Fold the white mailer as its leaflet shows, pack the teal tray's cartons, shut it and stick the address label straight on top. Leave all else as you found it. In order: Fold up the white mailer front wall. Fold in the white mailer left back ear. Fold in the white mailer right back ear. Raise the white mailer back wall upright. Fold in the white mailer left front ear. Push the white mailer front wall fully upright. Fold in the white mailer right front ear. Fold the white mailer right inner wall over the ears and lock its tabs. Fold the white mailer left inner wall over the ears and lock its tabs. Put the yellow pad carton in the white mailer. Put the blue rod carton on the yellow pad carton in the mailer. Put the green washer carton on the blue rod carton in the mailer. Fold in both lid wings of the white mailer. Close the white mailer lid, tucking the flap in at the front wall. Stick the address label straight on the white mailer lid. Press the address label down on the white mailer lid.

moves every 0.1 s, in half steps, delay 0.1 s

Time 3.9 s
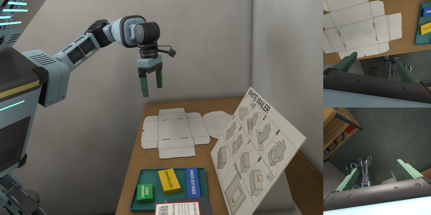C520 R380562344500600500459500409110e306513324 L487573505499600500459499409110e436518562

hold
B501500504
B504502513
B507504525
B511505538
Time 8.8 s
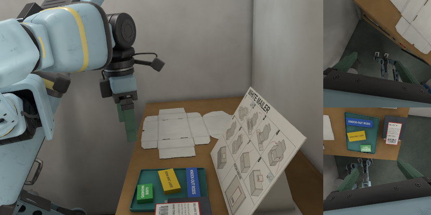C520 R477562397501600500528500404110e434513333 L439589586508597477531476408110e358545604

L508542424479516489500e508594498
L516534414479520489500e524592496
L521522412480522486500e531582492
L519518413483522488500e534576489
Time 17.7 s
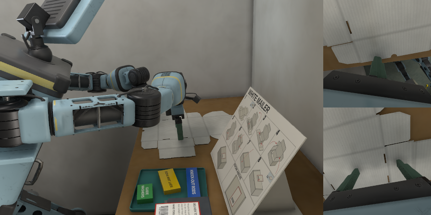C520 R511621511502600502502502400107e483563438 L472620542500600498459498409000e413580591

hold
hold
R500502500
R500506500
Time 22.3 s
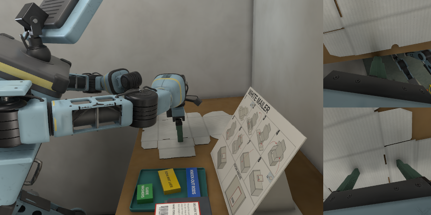C520 R510622511501600501500501400107e482565440 L463624542500600500459500409000e407581594

hold
L509504502
L511504501
L511504501
L511504503
L513504503
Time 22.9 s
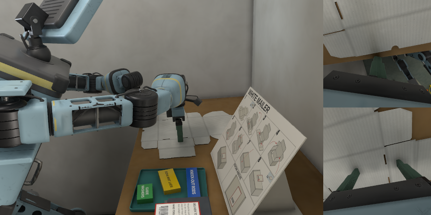C520 R510622511501600501500501400107e482565440 L464624542500600500459500409000e408581593

L513504501
L511504501
L511504501
L511504503
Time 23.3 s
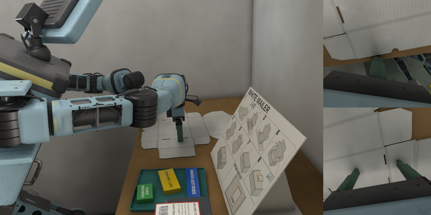C520 R510622511501600501500501400107e482565440 L466624542500600499459500409000e409582593

L511504503
L503504503
hold
hold
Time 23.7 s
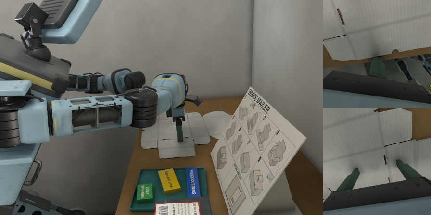C520 R510622511501600501500501400107e482565440 L467624542500600499459499409000e410582592

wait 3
L509506502
L513504503
L515492502
R500542500 L515478502
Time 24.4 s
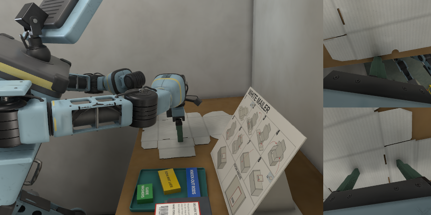C520 R510622511501600501500501400107e482565440 L467624542500600499459499409000e410582592

L519466501
L519462501e516474500
L501478504e497468513
L481500507e480480517
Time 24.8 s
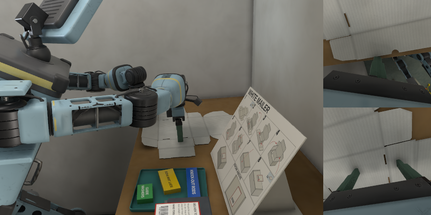C520 R511622511501600501500501400107e482565440 L469618542499600500459499409000e412578592

L480528511e472500513
L491548513
L509536510
L520514505
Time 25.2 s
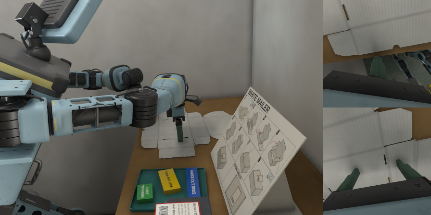C520 R511622511501600501500501400107e482564440 L465622544500600500459500409000e408577595

L523486502
L525466502
L534456504500488500500
L545452507500476500500
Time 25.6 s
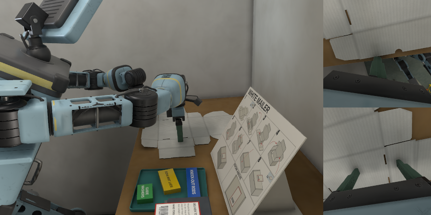C520 R511622511501600501500501400107e482565440 L468621544500600500459499409000e410577594

L557460513500470498500e533476490
L563474519501470496500e529466493
L566490527501470496500e528476489
L565504531501470498500e525490485
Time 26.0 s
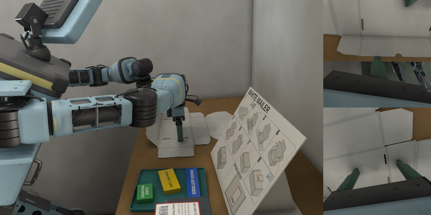C520 R511622511501600501497501400106e482565440 L477610546499600499477499403000e417571591

L558512527500474498500
L549510521500478498500
L541514515501484498500
L537518507501492498500
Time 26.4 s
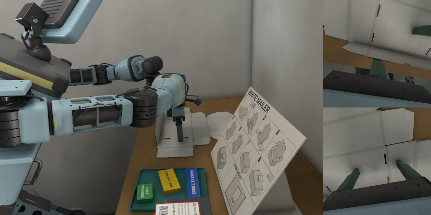C520 R511622511501600501497501400106e482564440 L488611551499600499497499400000e422570588

L534520504500496500500
L529520501
L519514501
L511504501500500498500
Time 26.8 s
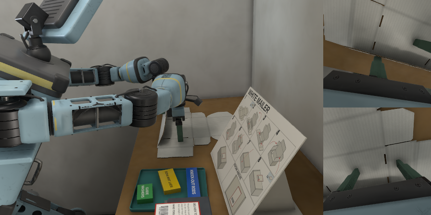C520 R511622511501600501497501400106e482564440 L494614552499600500501500400000e426571585

L516476504500500494500
L525454510500500490500
L545468530499500488500
L566494551499500488500
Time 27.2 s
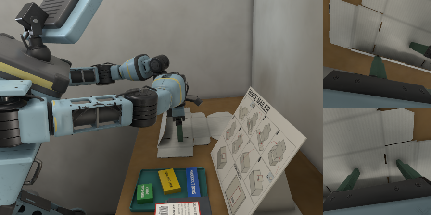C520 R511622511501600501497501400106e482564440 L497609553503600500501500400000e427569585

L576514564501500489500
L581520566501500487500e526490479
L581518566501500487500e532492471
L578520565501500487500
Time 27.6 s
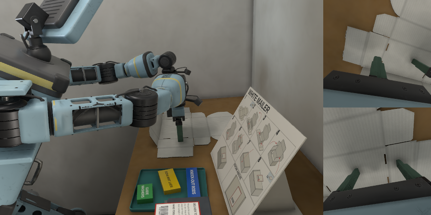C520 R511622511501600501497501400106e482564440 L512609565512599499501499400000e431567581

L567528555501500487500
L554536542501500487500
L533546525501500489500
L515552511501500489500
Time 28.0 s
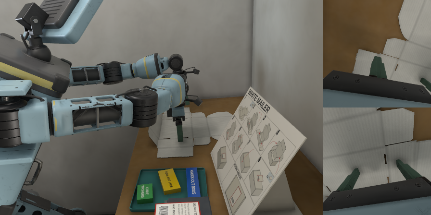C520 R511622511501600501497501400106e482564440 L526615577521598500501499400000e438567574

L505536505
hold
L506504499
hold
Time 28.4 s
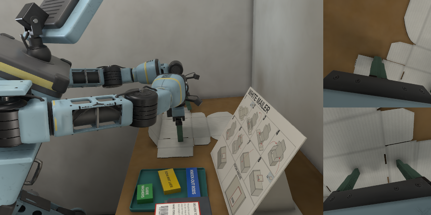C520 R511622511501600501497501400106e482564440 L527621578525597500501500400000e437570574

hold
L502504501
hold
L504504501
L510504500
L515504500
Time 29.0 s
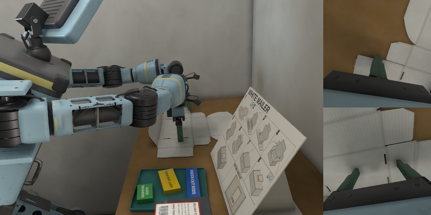C520 R511622511501600501497501400106e482564440 L527621578525597500501500400000e437570574

L515504500
L515504500
L514504499
L513504501
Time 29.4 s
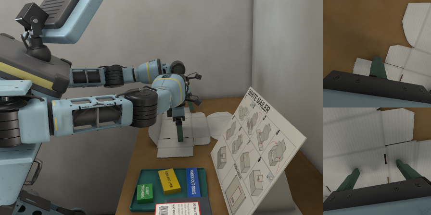C520 R511622511501600501497501400106e482564440 L530621577526597500501500400000e439569571

L515502500
L514502499
L514504499
L513506501
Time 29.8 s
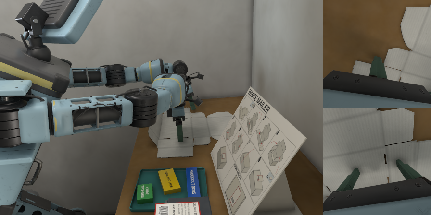C520 R511622511501600501497501400106e482564440 L532621577525597500501500400000e442568568

L507508502
L504510501
L502512501
L502512501
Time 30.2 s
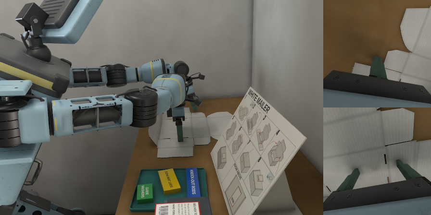C520 R511622511501600501497501400106e482564440 L533622577526597500501500400000e444568565

L502512501
L504512501
L504510501
L502504501
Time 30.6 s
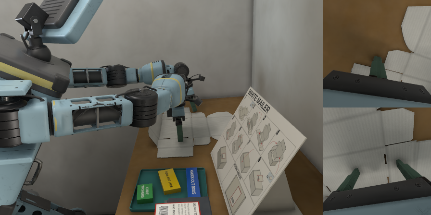C520 R511622511501600501497501400106e482564440 L533623577525597500501500400000e444568565

hold
hold
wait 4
L504504499
L503504497
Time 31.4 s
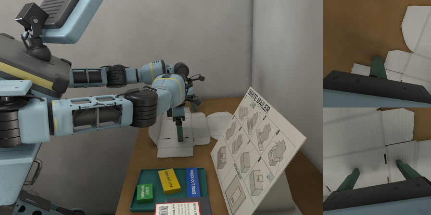C520 R511622511501600501497501400106e482564440 L533623577526597500501500400000e443569565

L503504495
L503504495
L502504493
L502504493
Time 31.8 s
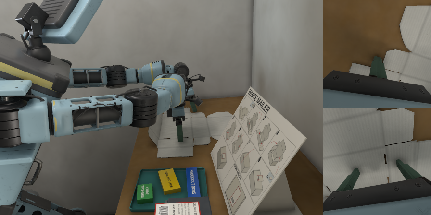C520 R511622511501600501497501400106e482564440 L533623575526597500501500400000e443569565

L503504495
L503504495
L503504495
L503504495
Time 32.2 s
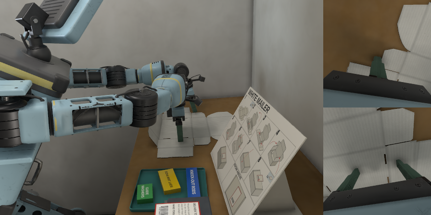C520 R511622511501600501497501400106e482564440 L533623574526597500501500400000e443569566

L503504495
L503504495
L502504491
L502504501
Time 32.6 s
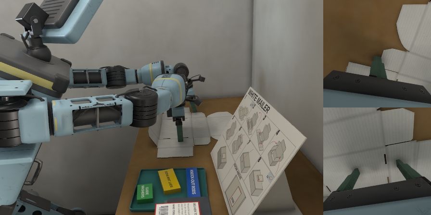C520 R511622511501600501497501400106e482564440 L533623573526597501501500400000e443570566

hold
hold
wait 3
L503504495
L504504493
